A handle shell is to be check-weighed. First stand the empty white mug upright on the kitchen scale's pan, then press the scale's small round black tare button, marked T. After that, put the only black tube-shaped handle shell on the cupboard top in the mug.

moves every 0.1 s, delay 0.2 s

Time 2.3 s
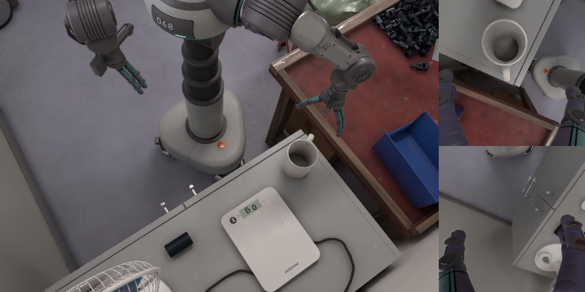C568 R449657346500600500590500456083t500450596i508549597m492549597e434619399 L555697337477593472421499561083t500556593i508444593m492444593e524622354

L496511491497502502500
L498505495
hold
hold
hold
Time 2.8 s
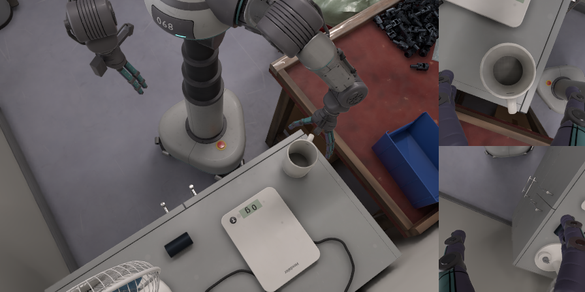C568 R449657346500600500590500456083t500450596i508549597m492549597e434619399 L553704331473591467423500564083t500556593i508444593m492444593e527625352

hold
L501504498
L501510496
L500517496
L498522496
L497525496
L497526497e509516489
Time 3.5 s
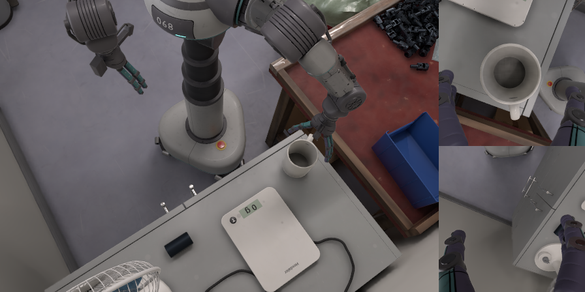C568 R449657346500600500590500456083t500450596i508549597m492549597e434619399 L553710330473591468423500564083t500556593i508444593m492444593e531628349

L498521498
L499515498
hold
L500502500
hold
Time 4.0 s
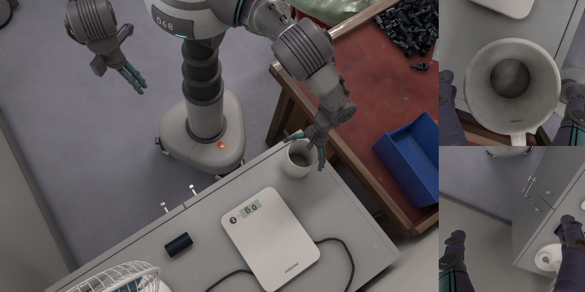C568 R449657346500600500590500456083t500450596i508549597m492549597e434618399 L552721328473591468423500564083t500556593i508444593m492444593e535634345

hold
Lt500499501i500504502m500504502
Lt500495503i500507503m500507503
Lt500492503i500510503m500510503
Lt500489502i500511502m500511502
Lt500490501i500507501m500507501
